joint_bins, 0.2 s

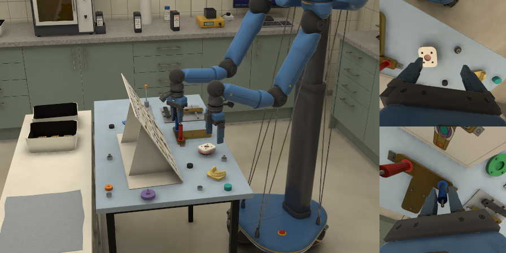R joints -11 28 73 0 -101 165, 595 -113 71, 0 0 -100, 44 -90 0, 29. L joints -3 20 91 0 -112 3, 550 195 107, 0 0 -100, 0 100 0, 94. Torso joints 789. Base. Camera 1484 1910 1065, -39 -82 -42, -90 43 0

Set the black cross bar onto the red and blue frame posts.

128 128 130 128 125 128 79 128 128 128 128 128 128 255 128 128 128 128
